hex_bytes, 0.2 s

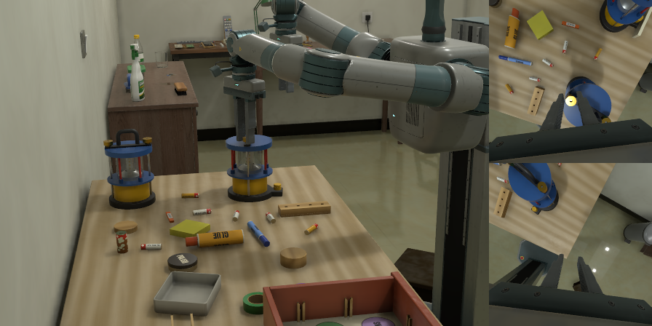R 119 421 2150, 0 100 0, -44 0 90, 35. L -10 502 1858, 0 100 0, -61 0 80, 32. Base. Camera 688, -1 30 96, 100 3 0

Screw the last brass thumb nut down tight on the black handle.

800800800800800800B9B7F97E88037FC80E2B4B1E800800800
